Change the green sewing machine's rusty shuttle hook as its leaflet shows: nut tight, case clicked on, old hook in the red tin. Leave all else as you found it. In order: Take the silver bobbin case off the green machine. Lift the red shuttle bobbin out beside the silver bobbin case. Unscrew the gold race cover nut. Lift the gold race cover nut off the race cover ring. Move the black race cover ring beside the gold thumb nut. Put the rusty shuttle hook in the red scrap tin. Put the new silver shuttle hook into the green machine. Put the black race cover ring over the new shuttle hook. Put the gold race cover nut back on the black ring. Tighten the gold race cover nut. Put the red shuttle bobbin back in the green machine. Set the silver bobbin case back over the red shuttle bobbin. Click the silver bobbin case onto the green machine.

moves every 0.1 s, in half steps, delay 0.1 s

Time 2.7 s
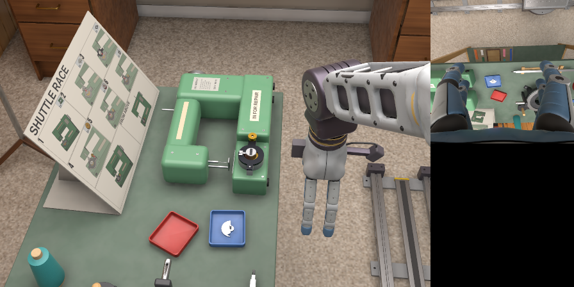C548 R537691392500600499488499401126t518426647i518574647m482574647r482426647e561576316

hold
B500495500
B500483500
B500466501
B501452501
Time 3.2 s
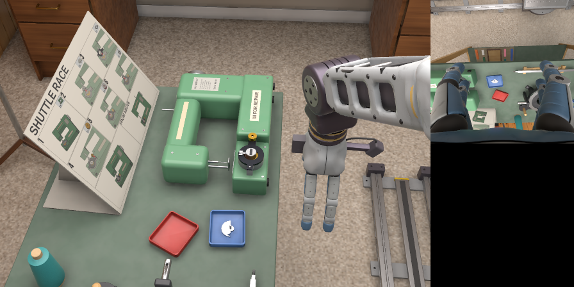C548 R538690398500600499488499401126t518426647i518574647m482574647r482426647e562576323

B501446501
B500447501
B500455501
B500469500
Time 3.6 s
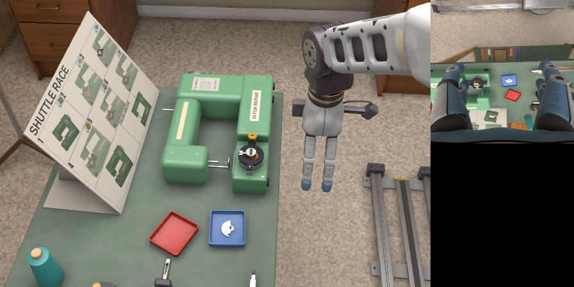C548 R540691420500600499488499401126t518426647i518574647m482574647r482426647e565576344

B500486500
hold
hold
hold
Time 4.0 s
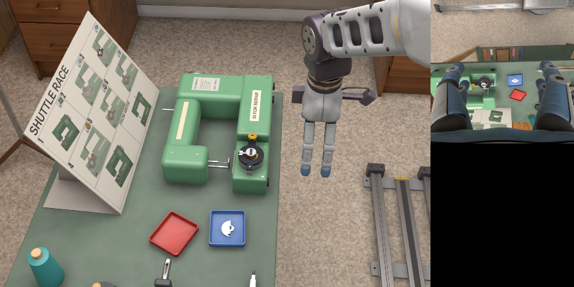C548 R540691423500600499488499401126t518426647i518574647m482574647r482426647e565576348

hold
hold
hold
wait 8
R497502507500520500500t500501500i500499500m500499500r500501500
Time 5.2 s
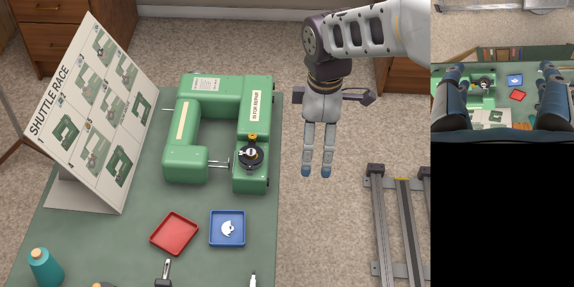C548 R540691423500600499488499401126t518426647i518574647m482574647r482426647e565576348

R492504513500544500500t500505500i500495500m500495500r500505500
R489506522500570500500t500508500i500492500m500492500r500508500
R488508526500592500500t500510500i500490500m500490500r500510500
R488510528500604500500t500510500i500490500m500490500r500510500
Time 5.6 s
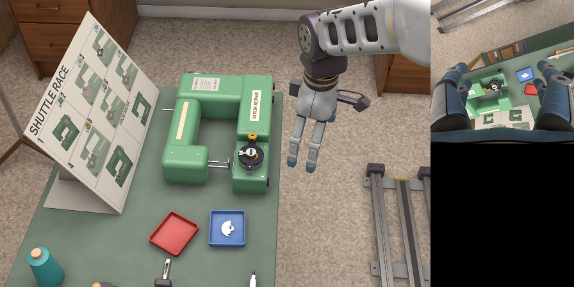C548 R538692427500600499444499417115t518434647i518565647m482565647r482435647e563578352

R490510528500608500500t500508500i500490500m500490500r500510500
R492510526500610500500t500506500i500489500m500489500r500511500
R493510523500610502500t500505500i500489500m500489500r500511500
R493510519500610502500t500506500i500489500m500489500r500511500
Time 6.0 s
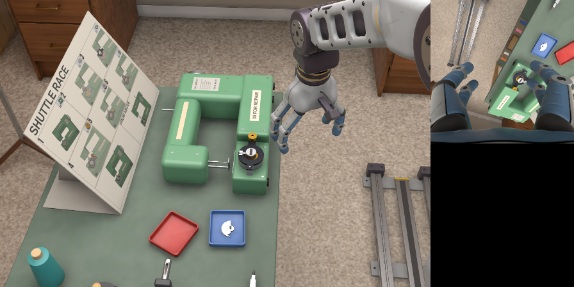C548 R536694433500600499400500492091t518445647i518551647m482551647r482449647e562580357

R494510515500610500500t500507500i500489497m500489497r500511497
R492510511500610500500t500508499i500489492m500489492r500511492
R491510509502610500500t500508500i500489488m500489488r500511488
R491510507500610500500t500508496i500490486m500490486r500510486
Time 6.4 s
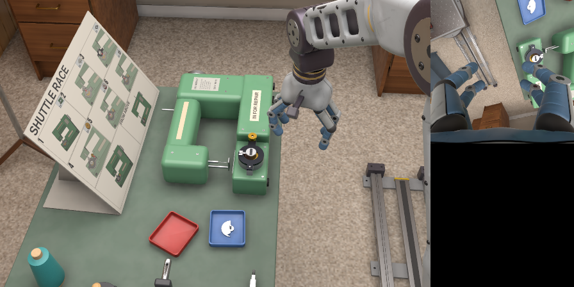C548 R535696435500600500419500559069t518453646i518538640m482538640r482462640e560582360

R488510504500610500500t500509493i500490491m500490491r500510491
R484512502500610500500t500509489i500491495m500491495r500509495
R478514503500610502500t500509488i500497499m500497499r500503499
R473518506500610502500t500509491i500496500m500496500r500504500
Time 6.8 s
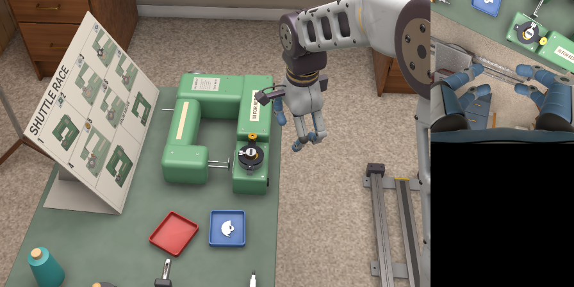C548 R531699436500600499486501599046t518465636i518527631m482527631r482473631e558583362

R463520510500608500500t500509495i500498500m500498500r500502500
R452530517500600500500t500506500i500499500m500499500r500501500
R447540524500588500500t500500503i500492497m500492497r500508497
R446546528500560500500t500494502i500499500m500499500r500501500
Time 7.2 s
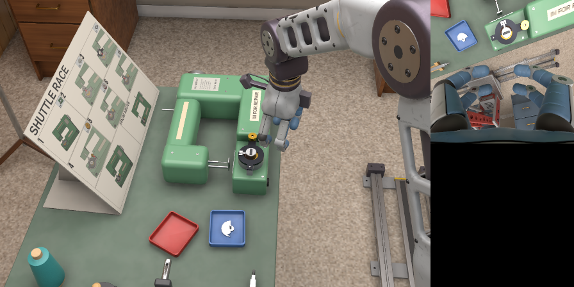C548 R521706440501600499560500580035t518472633i518523630m482523630r482477630e553587368

R450546530502534502500t500498498
R461536526502514502500t500501497
R476524518t500505497i500500501m500500501r500500501
R487512508500500500500t500507499i500499500m500499500r500501500
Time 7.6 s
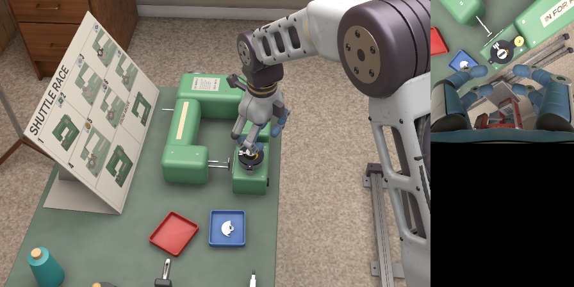C548 R514713445500600500568500574037t518472630i518524631m482524631r482476631e547594376

Rt500502499i500494498m500494498r500506498
Rt500502501i500499500m500499500r500501500
Rt500501500i500498499m500498499r500502499
Rt500502501i500502501m500502501r500498501
hold
Rt500501500
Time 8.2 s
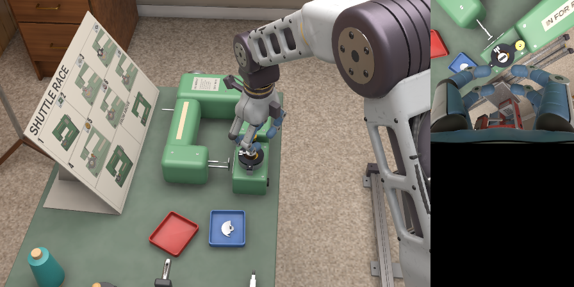C548 R513713445500600500568500574030t518477631i518523631m482523631r482477631e547594376

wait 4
R500518500
R500538502
R500560502
R502568502
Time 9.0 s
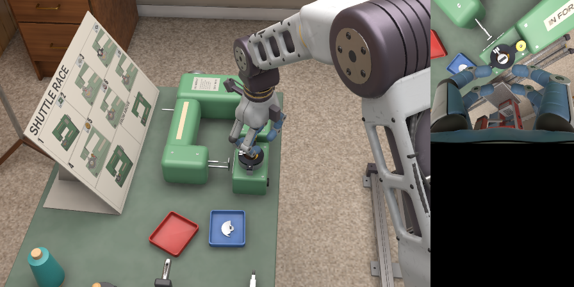C548 R513718445500600500568500574030t518477631i518523631m482523631r482477631e545597379

R502560500
R500542500t500502500i500498500m500498500r500502500
R498526500t500506500i500495500m500495500r500505500
R500518500i500495500m500495500r500505500
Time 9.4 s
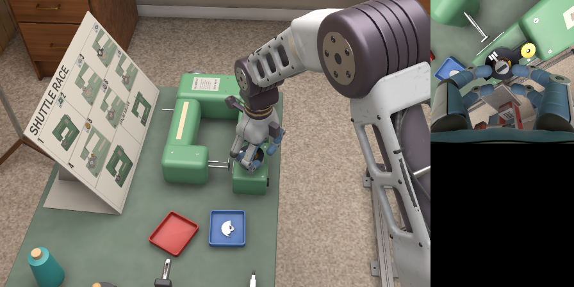C548 R514730445500600500568500574028t518478631i518522631m482522631r482478631e543601384

R500510500t500499500i500499500m500499500r500501500
Rt500502498i500493497m500494497r500506497
Rt500508495i500485492m500486492r500514492
Rt500514493i500479488m500479487r500521487
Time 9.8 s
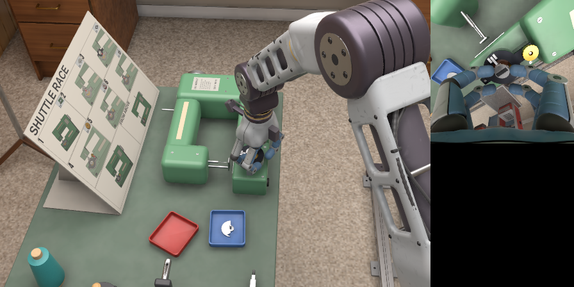C548 R514731445500600500568500574021t518481629i518518629m482516629r482484629e543602384

Rt500515492i500477486m500481488r500519488
Rt500518491i500474485m500486493r500514493
Ri500473485
R500504500i500473484
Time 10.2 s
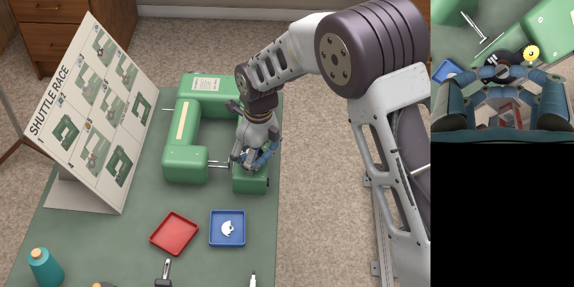C548 R514731445500600500568500574019t518483629i518518629m482506624r482494625e543602384

Rm500486491r500514491
hold
hold
R500496500t500515492i500475486m500489494r500511493
R500484500t500514493i500478488m500491495r500509495
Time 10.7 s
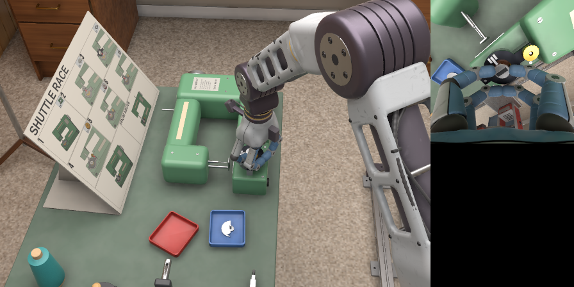C548 R514731445500600500568500574019t518483630i518518630m482506625r482494626e543602384

R494466501t500513493i500479488m500493496r500507495
R482456501t500509495i500484492m500497499r500503498
R452464505
R419482510
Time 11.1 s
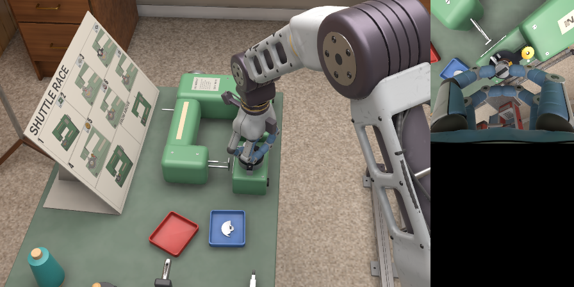C548 R509723446500600500568500574019t518483630i518518631m482505626r482493626e542599381

R389496513
R377498514
R375500515
R383502513
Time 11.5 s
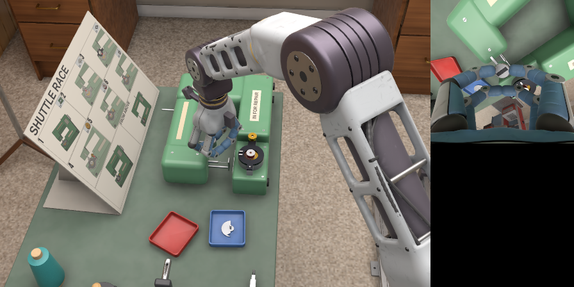C548 R484723449501600500568500574019t518483630i518518631m482505626r482493626e529608383

R406510510
R438520507
R470530504
R490534501
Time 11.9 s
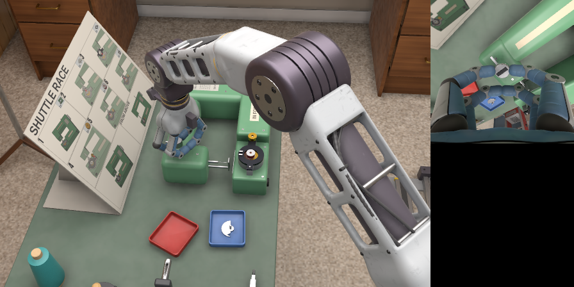C548 R470726451501600500568500574019t518483630i518518631m482505626r482493626e521617386

R498528500
R500518500
R500510500
hold
